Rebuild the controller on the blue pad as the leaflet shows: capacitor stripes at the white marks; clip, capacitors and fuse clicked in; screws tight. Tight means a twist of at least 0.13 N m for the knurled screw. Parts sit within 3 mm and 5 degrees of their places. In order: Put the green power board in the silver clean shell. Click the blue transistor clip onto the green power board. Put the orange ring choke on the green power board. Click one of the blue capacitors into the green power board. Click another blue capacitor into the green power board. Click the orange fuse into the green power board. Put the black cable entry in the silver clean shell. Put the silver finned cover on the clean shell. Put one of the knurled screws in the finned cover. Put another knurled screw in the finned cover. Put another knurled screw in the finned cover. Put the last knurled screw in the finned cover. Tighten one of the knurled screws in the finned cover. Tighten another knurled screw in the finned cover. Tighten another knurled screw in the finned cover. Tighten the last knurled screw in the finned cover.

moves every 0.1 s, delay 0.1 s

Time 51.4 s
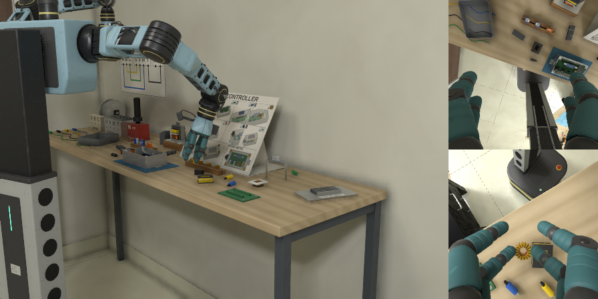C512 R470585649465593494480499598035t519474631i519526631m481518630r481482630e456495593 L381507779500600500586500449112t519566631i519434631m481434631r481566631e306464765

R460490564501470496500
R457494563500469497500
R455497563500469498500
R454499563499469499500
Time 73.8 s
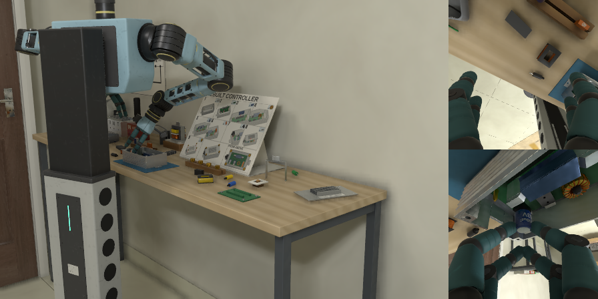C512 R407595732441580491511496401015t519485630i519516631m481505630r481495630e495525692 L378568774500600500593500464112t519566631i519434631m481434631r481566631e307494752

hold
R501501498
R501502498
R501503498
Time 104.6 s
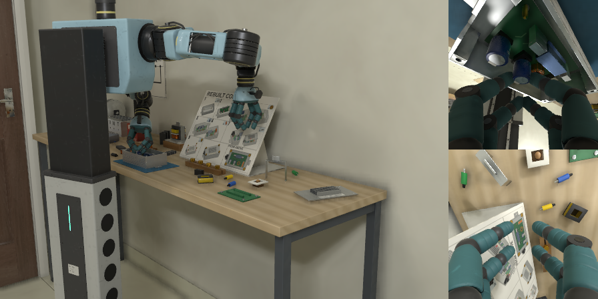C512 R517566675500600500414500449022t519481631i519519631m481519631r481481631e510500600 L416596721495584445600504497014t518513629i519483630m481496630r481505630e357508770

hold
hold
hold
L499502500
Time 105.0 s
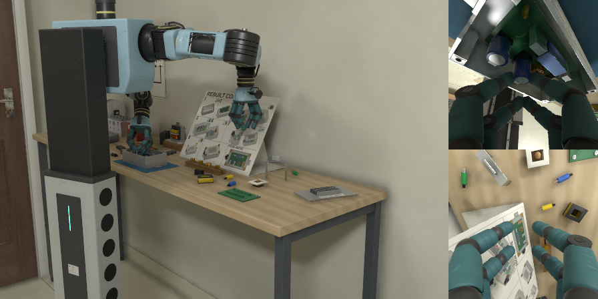C512 R517566675500600500414500449022t519481631i519519631m481519631r481481631e510500600 L416596721495584445600504497014t518513630i519483630m481496630r481505630e357508770

L499504500
L499505499
L498506499
L498506499
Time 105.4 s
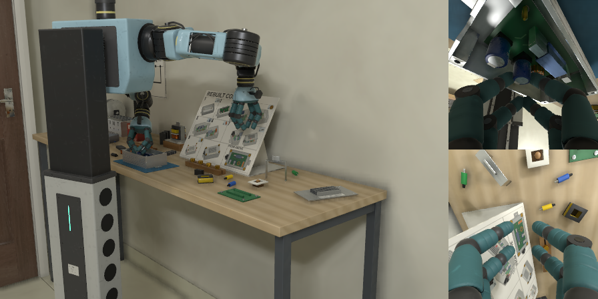C512 R517566675500600500414500449022t519481631i519519631m481519631r481481631e510500600 L416597721495584445600504497014t518513629i519483630m481496630r481505630e358508770

L498507500
L498508500
L498509500500501500500
L498510499t500473484i500541472
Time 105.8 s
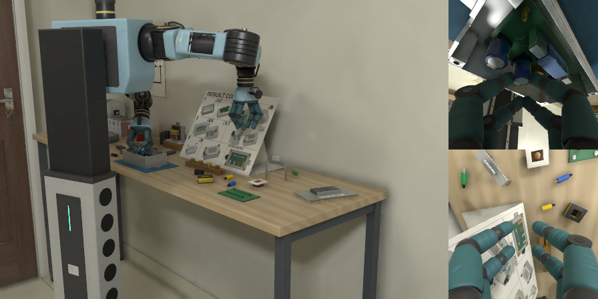C512 R517566675500600500414500449022t519481631i519519631m481519631r481481631e510500600 L416597721495584446600504497014t518513629i519483630m481496630r481505630e358508770

L498509499
hold
hold
L498505499t501480490i500534481m500533476r500467476
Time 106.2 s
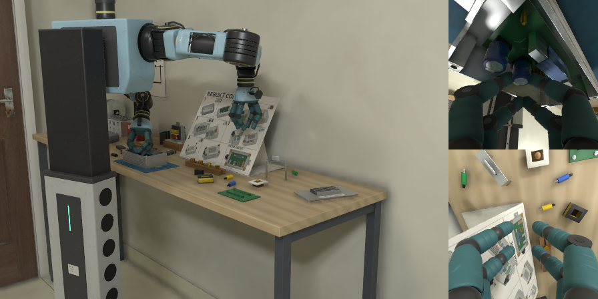C512 R517566675500600500414500449022t519481631i519519631m481519631r481481631e510500600 L416598721495584446600504496014t518512629i519482630m481496630r481505630e358509770

L498504499t500493498i500513496m500512494r500488494
L498503499t500501500i500499500m500499500r500501500
L498501499t500503500i500497500m500497500r500503500
L498499499t500505500i500496500m500495500r500505500
L498497499t500508501i500494500m500484500r500512499
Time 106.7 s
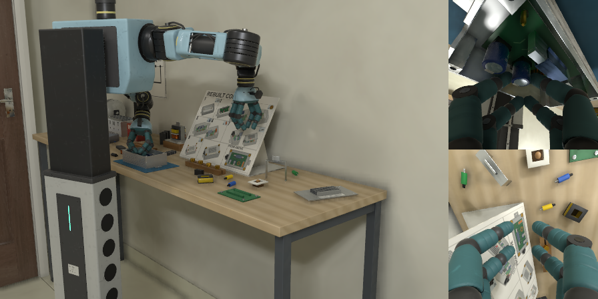C512 R517566675500600500414500449022t519481631i519519631m481519631r481481631e510500600 L416598721495584446600504496020t518515629i519479631m481494630r481508631e358509770

L498492499t500508502m500481501r500512500
L498487499t500502501i500499500m500480500
L498485500i500504501m500491501
L499485500t501498500m500500501
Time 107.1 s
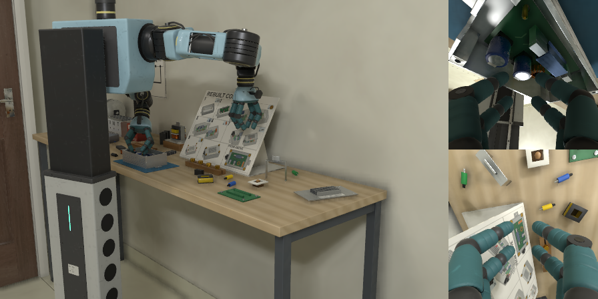C512 R517566675500600500414500449022t519481631i519519631m481519631r481481631e510500600 L416596721495584446600504496032t518522631i519475631m481478631r481519631e357508770

L499490500i500503500m500504500
hold
Lm500502500
hold
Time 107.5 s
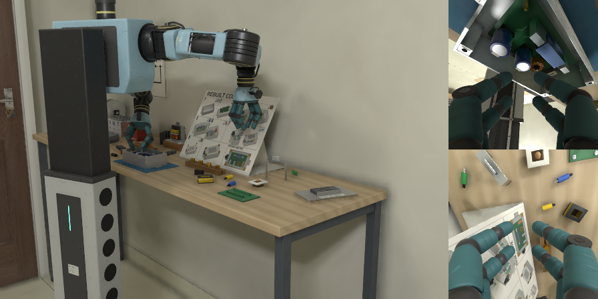C512 R517566675500600500414500449022t519481631i519519631m481519631r481481631e510500600 L415593721495584446600504496026t519521631i519479631m481478631r481521631e356506770

hold
Lt500486500i500510500m500509500r500490500
Lm500510500
Li500510500m500510500r500490500
Li500509499m500506500
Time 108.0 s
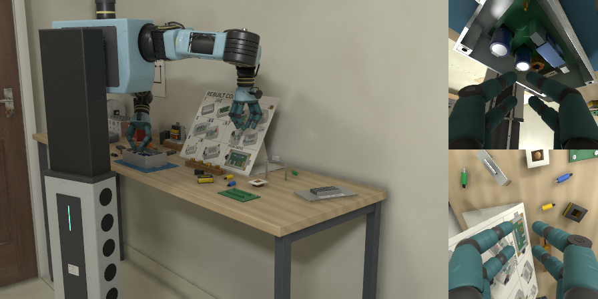C512 R517566675500600500414500449022t519481631i519519631m481519631r481481631e510500600 L416593721495584446600504496007t519509631i519486631m481486631r481513631e356506770

hold
hold
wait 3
L498501501
L498502502
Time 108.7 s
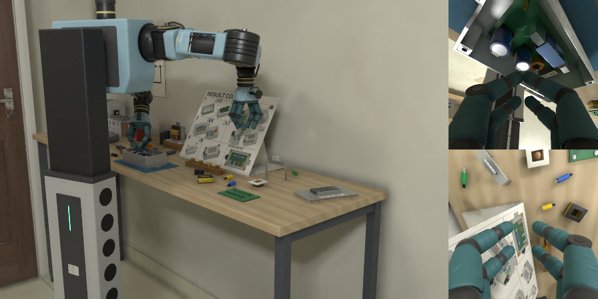C512 R517566675500600500414500449022t519481631i519519631m481519631r481481631e510500600 L416593721495584446600504496000t519507631i519492630m481490631r481509631e356506770

L498504502
L498505501
L498505500
L498505500
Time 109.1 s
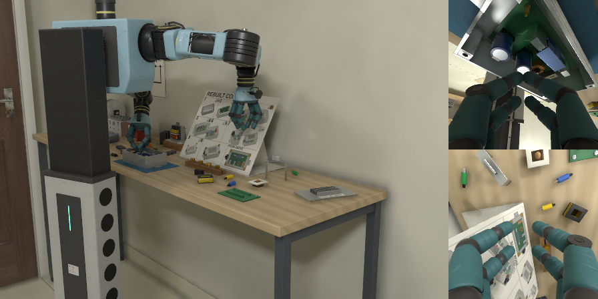C512 R517566675500600500414500449022t519481631i519519631m481519631r481481631e510500600 L415594722495584446600504496000t519507631i519492630m481490631r481509631e356506770

L498506499
L498507499
Lt500501501i500502500
L497508499i500504499
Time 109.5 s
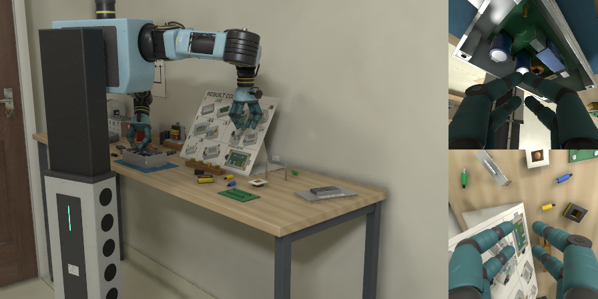C512 R517566675500600500414500449022t519481631i519519631m481519631r481481631e510500600 L416594722495584446600503496000t518506630i519492630m481490631r481509631e356507770

Lt501502502i500505499
Li500506499
Lt502503503i500508499
Li500509498
hold
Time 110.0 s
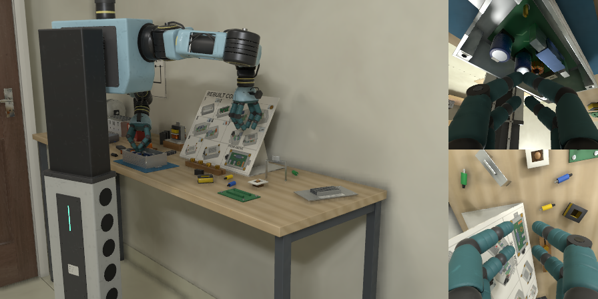C512 R517566675500600500414500449022t519481631i519519631m481519631r481481631e510500600 L415594722495584446600503496000t518506631i519493631m481490631r481509631e356507770

hold
L498505499t500500499i500500499
L498501499t500500499i500499500
L498494499t500502500i500498500m500498500r500502500
L498487500t500505501i500495501m500495500r500505500
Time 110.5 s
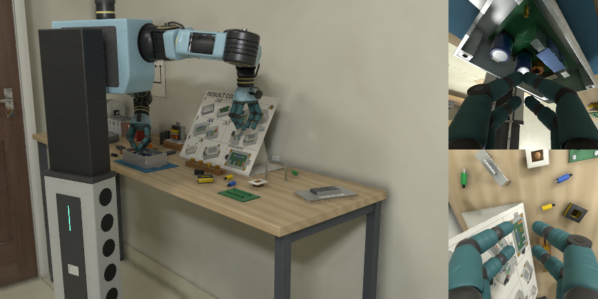C512 R517566675500600500414500449022t519481631i519519631m481519631r481481631e510500600 L415594722495584446600503496000t518507630i519493631m481490631r481509631e356507770

L498483499t500511500i500489500m500489500r500511500
L498485499t500510500m500492500r500508500
L499491499i500492500
Li500496500
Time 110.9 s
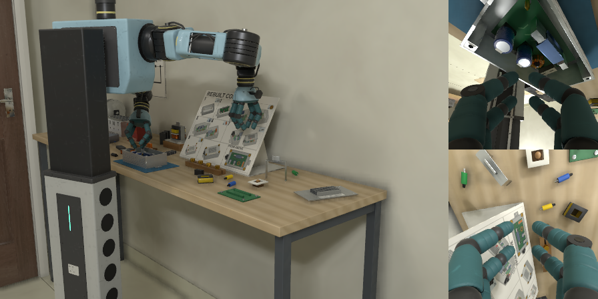C512 R517566675500600500414500449022t519481631i519519631m481519631r481481631e510500600 L415590722495584446600504496015t518516631i519485631m481482631r481517631e355504771

L499498500
hold
hold
hold
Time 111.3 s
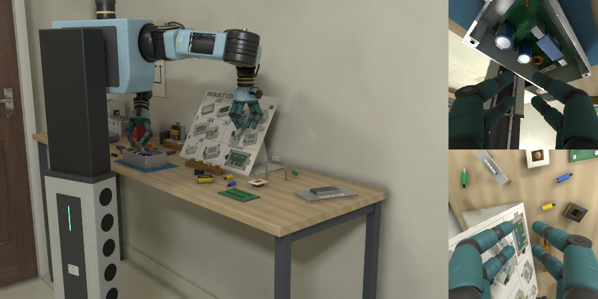C512 R517566675500600500414500449022t519481631i519519631m481519631r481481631e510500600 L415588722495584446600504496022t518519631i519481631m481481631r481519631e355504771

L501496507501497499500t500507500i500493500m500493500r500507500
L504491517501494499500
L507485534501487499500
L508483550502482499500
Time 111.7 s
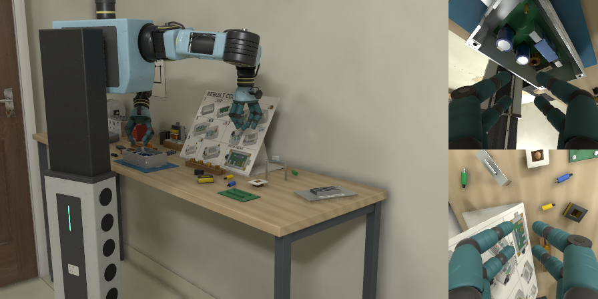C512 R517566675500600500414500449022t519481631i519519631m481519631r481481631e510500600 L416587725498584446600503500033t518524631i519476631m481476631r481524631e353503771

L507486564501477499500
L505491573501474498500
L503496578500472498500e480499497
L502499580499472497500e485501497
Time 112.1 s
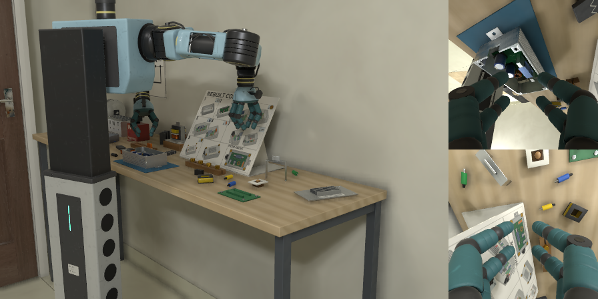C512 R517566675500600500414500449022t519481631i519519631m481519631r481481631e510500600 L419583743510585448597502522035t518526631i519474631m481474631r481526631e345501770

L500501576498473497500
L497503569497474497500
L493509552497479497500
L491513534498484498500
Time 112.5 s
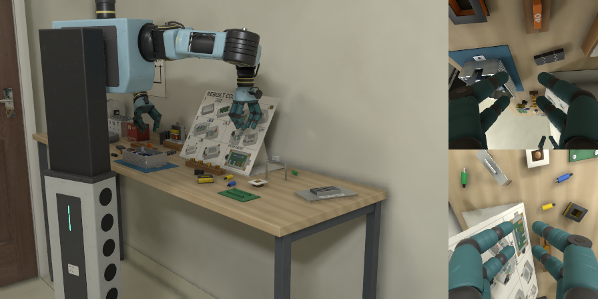C512 R517566675500600500414500449022t519481631i519519631m481519631r481481631e510500600 L420583771530582452584500554035t518526631i519474631m481474631r481526631e341502769

L492514517499490499500
L495512507
hold
hold
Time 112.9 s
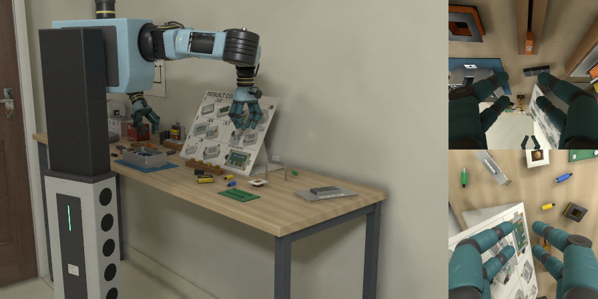C512 R517566675500600500414500449022t519481631i519519631m481519631r481481631e510500600 L418587778537581454577501563035t518526631i519474631m481474631r481526631e340505769

hold
L499501499
hold
L499500499
hold
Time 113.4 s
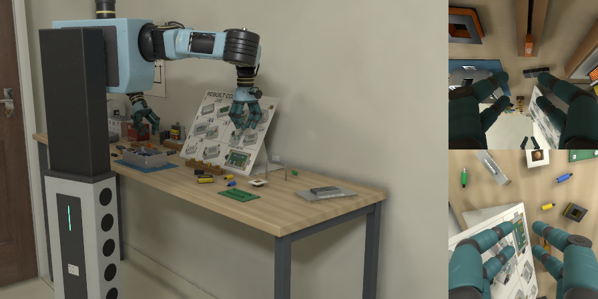C512 R517566675500600500414500449022t519481631i519519631m481519631r481481631e510500600 L418588778537581455577500564035t518526631i519474631m481474631r481526631e340506769

hold
L500499499
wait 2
L500501500t500495500i500506500m500506500r500494500
L500504501
L501509502500500499500t500495500m500506500
L502513503t500499499i500502499m500502499r500498499
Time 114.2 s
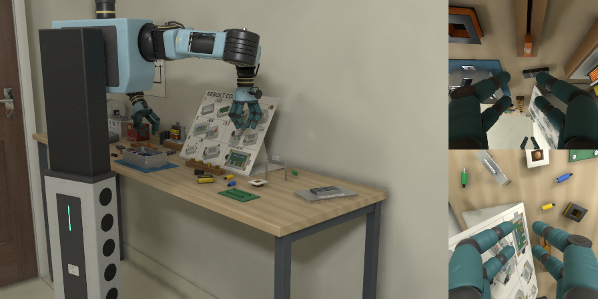C512 R517566675500600500414500449022t519481631i519519631m481519631r481481631e510500600 L419588778537581455577500564028t518522631i519478631m481477631r481522631e341506769

L502516503t500492498i500513496m500513496r500488496
L501519502t500498500i500502500m500502500r500498500
L500519501t500493498i500511496m500512496r500489496
L499517500t500502501i500498501m500498501r500502501
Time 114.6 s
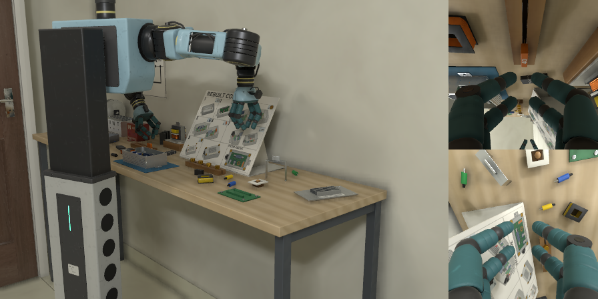C512 R517566675500600500414500449022t519481631i519519631m481519631r481481631e510500600 L420593779537581454577500563015t518516630i519486629m481486630r481515629e343509769

L499513500i500497501m500496501r500503501
L499509499
hold
Li500498501r500502501
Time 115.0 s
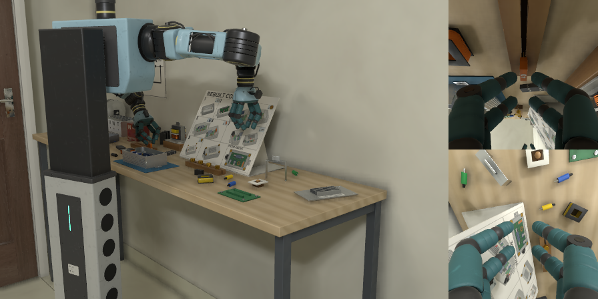C512 R517566675500600500414500449022t519481631i519519631m481519631r481481631e510500600 L420598779537581454577500563017t518517631i519485630m481485630r481515630e345512768

hold
hold
Lt500496500i500505500m500504500r500495500
hold
Lt500496500i500505500r500495500
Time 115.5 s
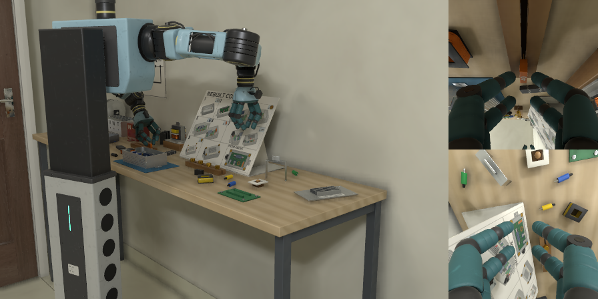C512 R517566675500600500414500449022t519481631i519519631m481519631r481481631e510500600 L420599779537581455577500564016t518516631i519484631m481483631r481516631e345512768

Lt500496500i500505500m500504500r500495500
Lt500496500i500505500m500504500r500495500
Lt500496500i500505500m500504500r500495500
Lt500501500i500501500m500504500r500495500
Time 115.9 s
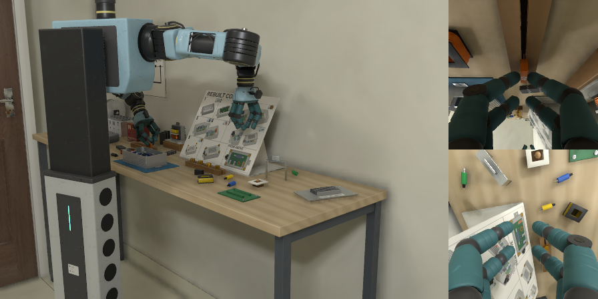C512 R517566675500600500414500449022t519481631i519519631m481519631r481481631e510500600 L420599779537581455577500564008t518512631i519489631m481487631r481511631e345512768

Lt500501500m500504500r500495500
Li500500499m500504500r500496500
Lm500504500
Lm500504500
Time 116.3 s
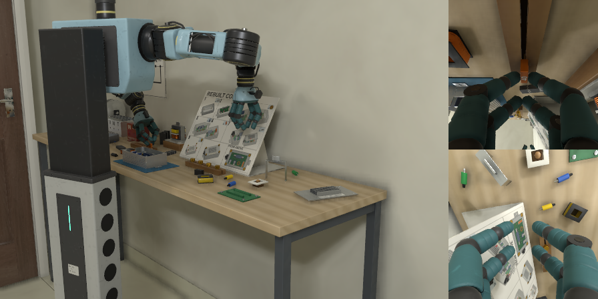C512 R517566675500600500414500449022t519481631i519519631m481519631r481481631e510500600 L420599779537581455577500564008t518513631i519489631m481492631r481506631e345512768

Lt500493497i500511496m500509496r500490495
Lt500482491i500528485m500525484r500473483
Lt500473483i500539470m500537469r500461467
L499499500t500471482i500540467m500539466r500460464
